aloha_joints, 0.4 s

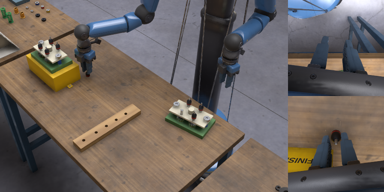R joints 33 10 83 0 -94 -33, 433 -443 39, 0 0 -100, 0 100 0, 22. L joints -6 -36 134 0 -98 -20, 215 202 97, 0 0 -100, 43 90 0, 30. Torso joints 816. Base. Camera 1505 579 1215, -62 -39 -68, -54 84 0
[-0.098, -0.630, 2.333, 0.000, -1.707, -0.343, 0.32, 0.571, 0.177, 1.457, -0.001, -1.633, -0.569, 0.23, 0.816, 0.000, 0.000, 0.000]

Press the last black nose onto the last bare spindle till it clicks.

[-0.097, -0.630, 2.333, 0.000, -1.707, -0.343, 0.32, 0.571, 0.177, 1.458, -0.001, -1.635, -0.568, 0.00, 0.816, 0.000, 0.000, 0.000]
